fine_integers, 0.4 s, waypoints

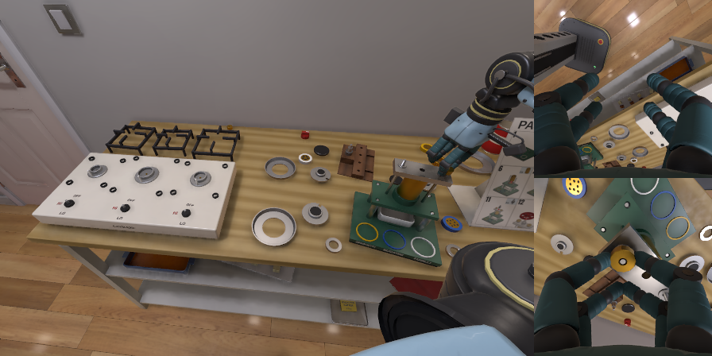R 289 -607 232, 8 0 -100, 0 100 0, 19, tips 18 -18 130, 19 18 131, -19 5 126, -19 -6 126. L 303 239 370, 0 0 -100, 94 33 0, 49, tips 19 33 131, 19 -33 131, -19 -33 131, -19 33 131. Base. Head -29 46. Camera 123 -41 614, 61 -33 -72, -48 -88 0
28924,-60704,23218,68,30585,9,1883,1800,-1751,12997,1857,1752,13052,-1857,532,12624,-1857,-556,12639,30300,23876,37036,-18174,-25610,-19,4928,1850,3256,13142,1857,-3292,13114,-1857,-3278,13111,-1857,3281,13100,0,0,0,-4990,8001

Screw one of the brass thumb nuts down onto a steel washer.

28027,-62182,23307,15039,26742,-610,359,1820,-61,12290,1857,-920,11758,-1857,-768,11922,-1857,759,11924,30308,23925,37012,-18177,-25612,-24,4981,1850,3273,13144,1857,-3257,13111,-1857,-3297,13111,-1857,3274,13128,7,-6,1,-4966,8001
